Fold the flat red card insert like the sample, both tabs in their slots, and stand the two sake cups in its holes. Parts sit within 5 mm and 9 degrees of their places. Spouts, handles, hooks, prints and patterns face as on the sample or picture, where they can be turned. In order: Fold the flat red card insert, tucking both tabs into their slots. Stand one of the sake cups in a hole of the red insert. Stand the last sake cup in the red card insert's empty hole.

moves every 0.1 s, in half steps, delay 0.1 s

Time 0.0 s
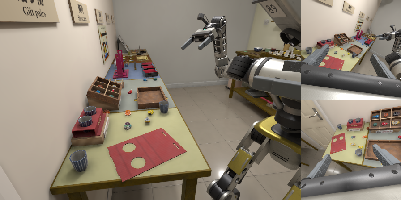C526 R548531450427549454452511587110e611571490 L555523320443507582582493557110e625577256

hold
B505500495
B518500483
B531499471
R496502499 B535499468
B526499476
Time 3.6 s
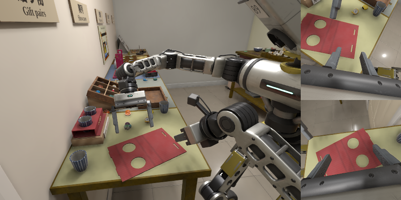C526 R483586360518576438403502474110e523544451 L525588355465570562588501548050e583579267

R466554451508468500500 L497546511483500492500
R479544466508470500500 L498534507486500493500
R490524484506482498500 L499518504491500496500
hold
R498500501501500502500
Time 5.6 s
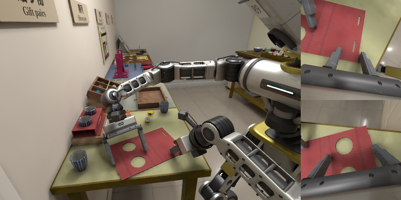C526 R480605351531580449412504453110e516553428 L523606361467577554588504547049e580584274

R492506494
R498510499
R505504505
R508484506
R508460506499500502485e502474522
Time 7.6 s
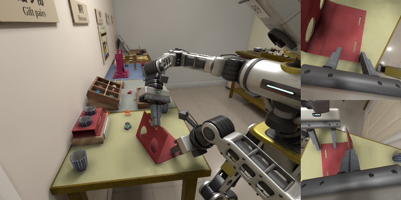C526 R503582363501574432419461457002e533545465 L523606361467577554588504547049e580584274

R496500499499498502500
hold
hold
R518490512496500507500
R538482525492500517500
R549486530489500522500
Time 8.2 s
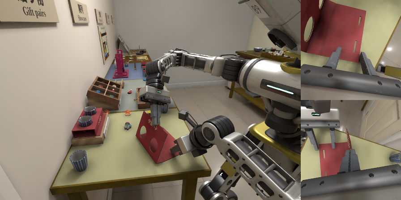C526 R504581364497572431420457458002e535545468 L523606361467577554588504547049e580584274

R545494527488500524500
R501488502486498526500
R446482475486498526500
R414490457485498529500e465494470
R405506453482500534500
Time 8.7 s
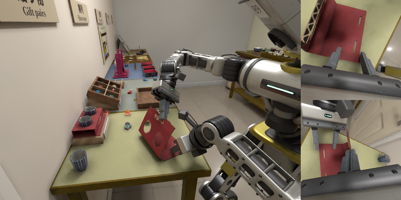C526 R507578366482561423432435465002e543547475 L523606361467577554588504547049e580584274

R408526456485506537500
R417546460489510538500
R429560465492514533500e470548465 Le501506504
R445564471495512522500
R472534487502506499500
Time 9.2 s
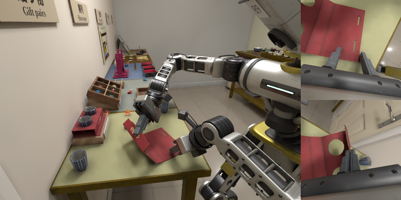C526 R485587354462543418455414476002e533552465 L523606361467577554588504547050e580584274

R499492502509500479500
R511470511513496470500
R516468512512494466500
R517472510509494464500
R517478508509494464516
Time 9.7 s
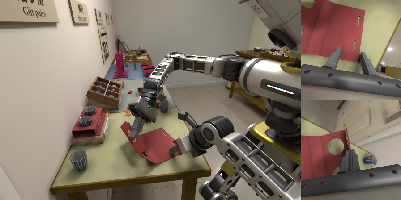C526 R484586354471556423441426468002e530548462 L523606361467577554588504547050e580584274

R507486504509494464500
R498498501509496464540
R500522500508496469500
R503544505508498475500
R503538505507500486500
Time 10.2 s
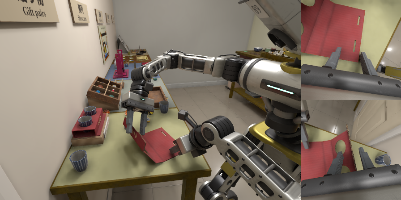C526 R486585355493570429423451459042e526546456 L523606361467577554588504547050e580584274

hold
hold
hold
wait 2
R496502499
hold
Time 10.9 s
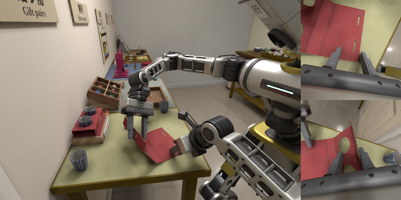C526 R486589356498572431420457458042e525547455 L523606361467577554588504547050e580584274

hold
R512508507501496496518
R526510514502494493500
R539502521
R545492523502500499500e524488535
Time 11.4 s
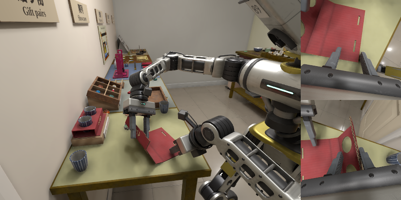C526 R490590358501573431420459456042e526547456 L523606361467577554588504547050e580584274

R546486525499500502500e529486540
R547484527497500505500
R561496535
R573506543499498502500
R569520540
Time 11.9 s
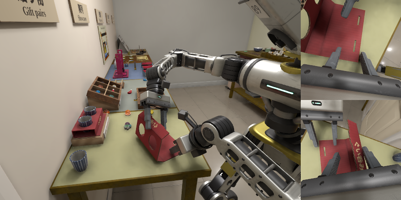C526 R505587366498572431421456457060e535546468 L523606361467577554588504547050e580584274

R556528531 L503522495
R539528521500500500500 L509496485
R522524513499500502500 L516466473
R515524509499500502500 L519436464
R515526509499500502500 L520430459501500498520
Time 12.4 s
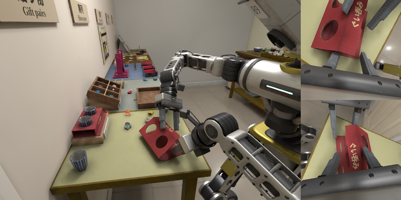C526 R517594372497571429422454457060e546549477 L525601357469579553588503548050e580582272

R512528507 L497450464506500490500
R509526504 L469472477508500483540
R505518503 L452490500508500483540
L451498519507498488500
L469502516504498493500
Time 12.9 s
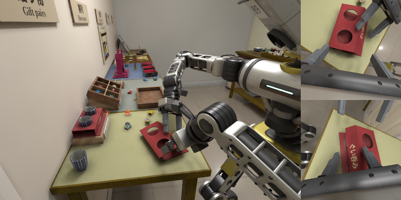C526 R519599374496570429423453457060e548550479 L519591352477579557587490548110e578576270

hold
hold
hold
L490514503503506495500
L485526506504512493500
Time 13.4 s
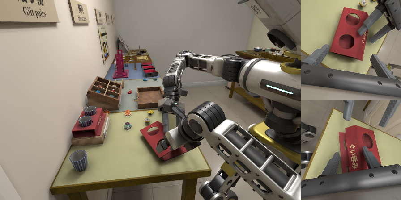C526 R519599374496570429423453457060e548550479 L517592353479578559587488548110e575575273

L489532511503510495500
L495532514
L496532518
L495530520
L496520516
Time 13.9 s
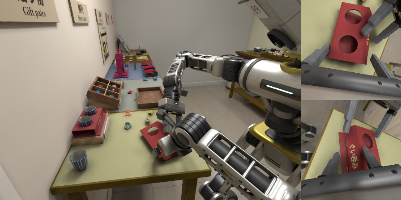C526 R519599374496570429423453457060e548550479 L514600357485578561589484542110e574578277

L498508507500500500494
L496504499
L493502498500500500492
L491502496
L493500498500500500497
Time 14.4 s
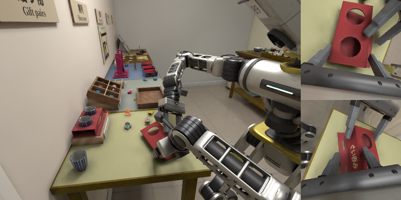C526 R519599374496570429423453457060e548550479 L513603358485578561589484542097e573579279

hold
R500502500 L498500499
L498500499500498500490
L498502499500498500490
L500500500500500500503
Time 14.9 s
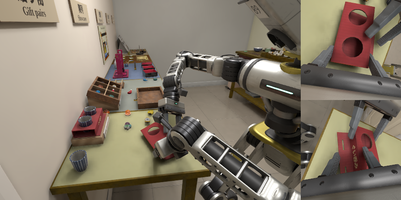C526 R519599374496570429423453457060e548550479 L512603358485578561589484543086e573579279

hold
L500500500500500500497
L500500500500500500492
hold
hold
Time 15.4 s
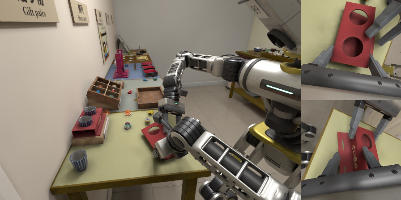C526 R519599374496570429423453457060e548550479 L512603358485578561589484543085e573579279

hold
R495498495495508512505
R491498490490514523500 L500500500500500500508
R494510491490510517500
R495524495 L500502500499500502500
R496520499 L507500502497500505500
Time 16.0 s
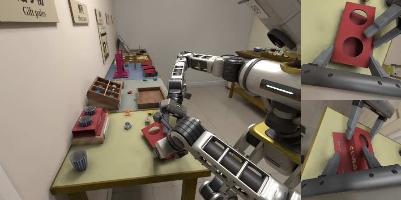C526 R518600372484565426426442466060e550551480 L512603358485578561589484543086e573579279

R498516501 L517496508498502507500
L519496509
L520498511
L522498513
L523500515500504500500
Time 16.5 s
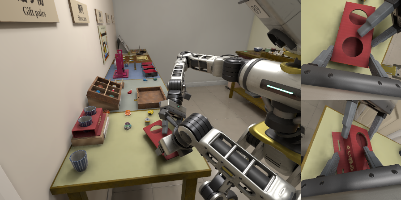C526 R518601372484565425426442466064e550551480 L515602359481578559589489544086e574579278

L518506514496504509500
L513512511492504517500
L506522507492504517500
L502530506495504512506
L501526504497504505500
